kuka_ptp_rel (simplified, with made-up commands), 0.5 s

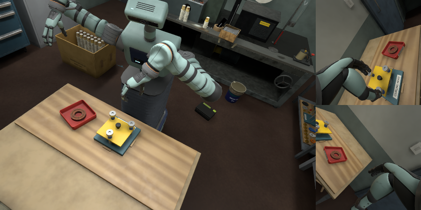R joints 130 107 -64 119 -115 114 -173, 438 -316 264, 0 0 -100, 100 0 0, 81, tips 13 -10 103, 18 89 104, 3 90 105. L joints 106 62 -40 100 125 -111 63, 550 118 228, 0 0 -100, -80 60 0, 50, tips 13 -8 104, 20 -70 105, 5 -71 105. Torso joints 115. Base. Camera 1004 312 740, -66 -13 -74, -36 92 16

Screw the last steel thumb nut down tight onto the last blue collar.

R: PTP_REL {A1 -0.03, A2 0.01, A3 -0.02, A4 -0.02, A5 0.01, A6 -0.05, A7 0.00}
L: PTP_REL {A1 0.11, A2 -0.27, A3 -0.16, A4 -0.06, A5 -0.19, A6 0.06, A7 0.14}
L: GRIP(49.5)
